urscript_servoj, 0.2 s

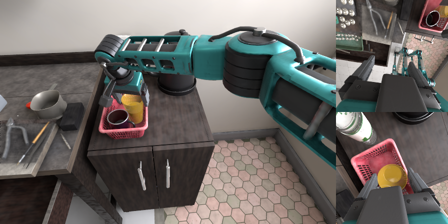R joints 84 -9 -98 53 -107 77 -100, 561 70 100, 29 -7 -95, -26 -97 0, 83. L joints -21 118 36 121 118 -87 44, 344 299 301, 0 0 -100, 0 -100 0, 94. Torso joints 131. Camera 120 -7 486, 69 -6 -72, -9 -100 0
servoj([1.4735, -0.1507, -1.7181, 0.9198, -1.8695, 1.3434, -1.7450]) # right
rq_move(29) # right
servoj([-0.3618, 2.0546, 0.6278, 2.1105, 2.0670, -1.5187, 0.7624]) # left
rq_move(0) # left
set_torso([0.131])

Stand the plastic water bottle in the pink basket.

servoj([1.5034, -0.1426, -1.7019, 0.9396, -1.8539, 1.3708, -1.7453]) # right
